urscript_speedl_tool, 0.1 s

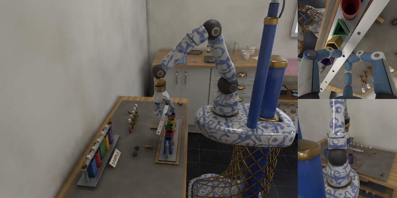R 50 658 1109, 6 100 -3, -98 6 21, 12, tips 0 -23 134, 7 7 127, -7 7 126. Base. Camera 1681, -2 45 89, 100 4 0

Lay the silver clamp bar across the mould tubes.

speedl(in_tool([0.101, -0.096, 0.019, 0.07, 0.01, -0.13]), a=5)
rq_move(255)
set_thumb([0.000, 0.000, 0.000])
set_index([0.000, 0.000, 0.000])
set_middle([0.000, 0.000, 0.000])
set_base([0.000, 0.000, 0.00])
